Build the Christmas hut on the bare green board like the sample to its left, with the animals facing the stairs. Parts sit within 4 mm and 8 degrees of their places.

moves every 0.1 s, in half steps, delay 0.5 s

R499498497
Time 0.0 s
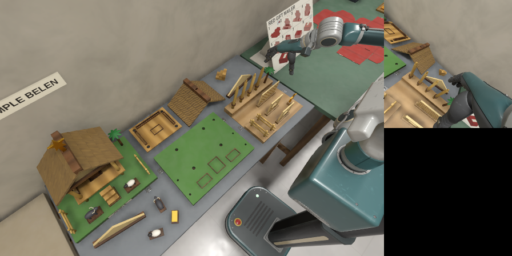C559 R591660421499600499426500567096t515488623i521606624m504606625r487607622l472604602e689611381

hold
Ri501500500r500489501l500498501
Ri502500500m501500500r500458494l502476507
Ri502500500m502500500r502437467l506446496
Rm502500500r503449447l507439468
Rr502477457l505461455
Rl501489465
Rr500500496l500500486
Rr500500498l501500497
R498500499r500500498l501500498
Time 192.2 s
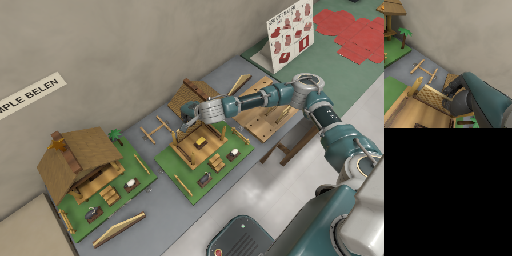C559 R494686367496600502438496578001t515537624i525552626m506554624r490540560l480538555e594637366

R499498497
hold
hold
hold
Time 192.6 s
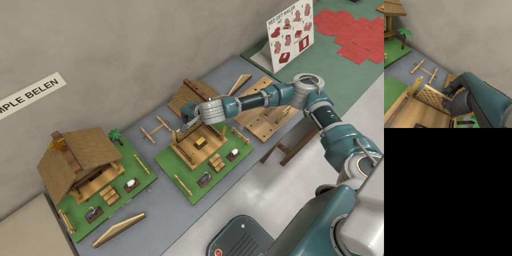C559 R494686367495600503438495578001t515537624i525552626m506554624r490540560l480538555e594637367

hold
hold
Rt501508498i499496499m500497499l500499500
R499498497t499500500i500499500m500499500l500500501
Rt500499500i500501500m500501500l500501500
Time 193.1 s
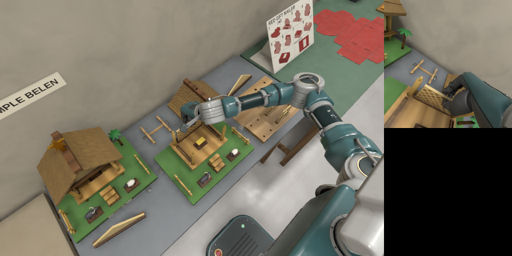C559 R494686367495600503438495578001t515537624i525552626m506554624r490540560l480538555e594637367

Rt500499500i500502500m500502500l500501500
Rt500499499i500504500m500503499
R499496497t500498500m500503500
R499480497t501492500i499512499m500508500r500500502l501500502
R500462496t501489500i499513499m500512501r500500504
R502442497t501492500r500500504l500500502
R507436500t500496500r500500504l500500502
R522448507r500500502
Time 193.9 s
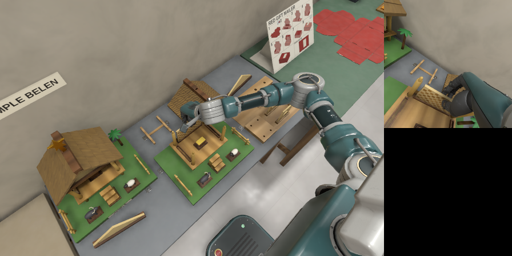C559 R494686367495600503438495578006t514535624i525555626m506556625r490540559l479539554e594637367

R544470513m501500500r500500502l500500502
R573484527498498499500
R595492533
R604496537498498499500r500500501e612478483
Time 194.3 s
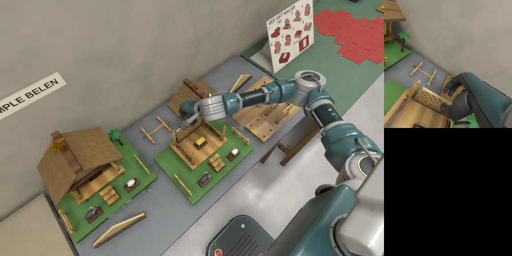C559 R494679367495600503438495578027t515525624i524568625m506568625r490540563l479539556e594634367

R604500537
R604506537499498497500
R603512538
R603518538499498497500
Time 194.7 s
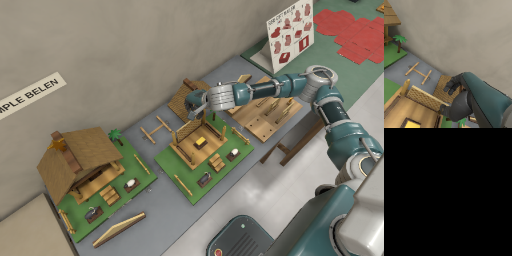C559 R503671371496600503438495578030t515524624i524569625m506569625r490540565l478539559e603630368

R602522537
R603524536498498499500
R602526537
R602526537501498498500
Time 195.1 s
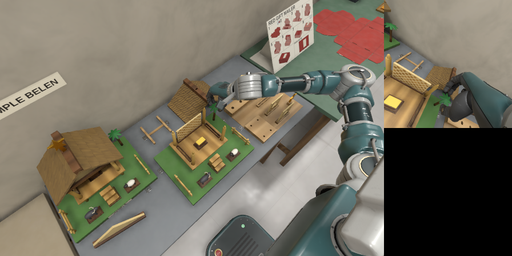C559 R525672380496600502437496577030t515524624i524569625m507569625r490540566l478539559e626626363

R602526537499498497500
R603526536
R602524537500498500500
R602524537500498500500
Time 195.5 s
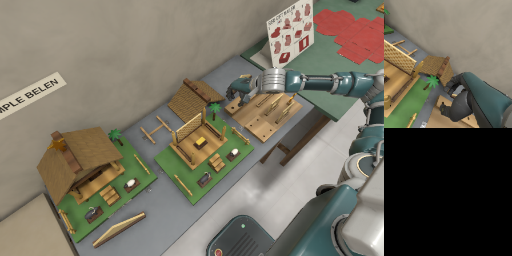C559 R546676388497600501436498576030t515524624i524569625m507569625r490540566l478539559e646622353

R602524537499498497500
R598524535499498497500e521490473
R590524533
R571528525500498500500
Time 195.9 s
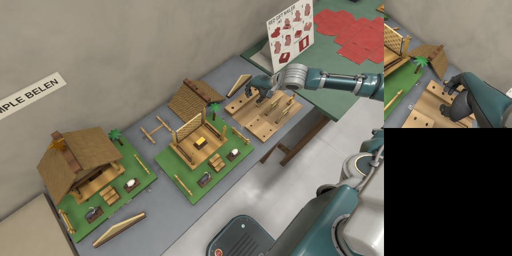C559 R568682397498600500435499576030t515524624i524569625m507569625r490540566l478539559e658616343

R550536514
R525534506
R509528501501500498500
R499516497
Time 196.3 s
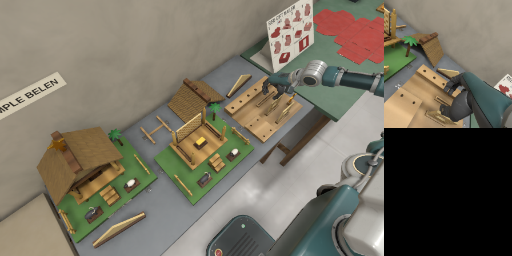C559 R589687406499600500433500575030t515524624i524569625m507569625r490540566l478539559e664612335

hold
R498498496
hold
Rt500502500i500497500m500497500
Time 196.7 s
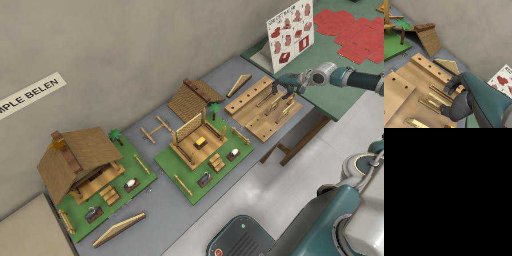C559 R600694410499600499433500574030t515524624i524569625m507569625r490540566l478539559e665611334

R498506496t500505500i500495500m500495500
R498514496m500495500
R498522496t500504500i500495500m500495500
R499524494t500504500i500495500m500495500
R499520494t500504500i500495500m500495500
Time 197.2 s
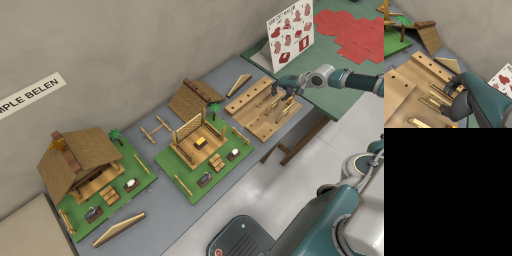C559 R600696411500600500433500574030t515524624i524569625m507569625r490540566l478539559e664612335

R499510497t500504500i500495500m500495500
R498504499t500504500i500495500m500495500
Rt500504500i500495500m500494500
Rt500504500i500494500m500494500
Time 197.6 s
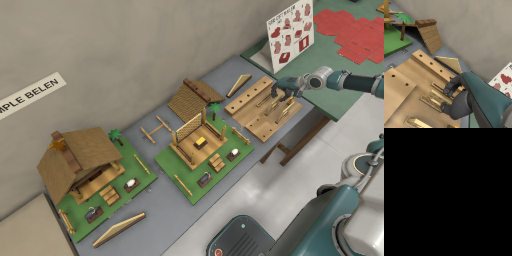C559 R600700411499600500433500574018t515529624i524563625m507563625r490540566l478539559e663612336

Rt500504500i500494500m500495500
Rt500504499i499498499m499498499
Rt501510496i498497498m499496497r500500498l501501499
Rt502516494i498495497m499494496r500500497l501501497
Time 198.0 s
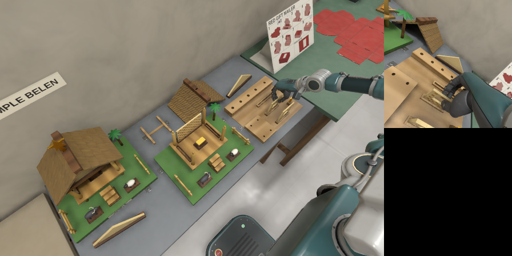C559 R600702411499600500433500574007t515534624i524557626m507556626r490540566l478539559e663613337

Rt502516494
Ri498492497m499492496r500500497l501500497
Rt501515495r500500497
Rl501499499
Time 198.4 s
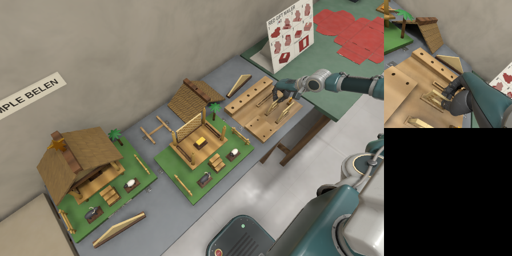C559 R600702411499600500433500574003t515535625i524553626m506553626r490540566l478539559e663613337

Ri499493497l501499499
hold
hold
hold
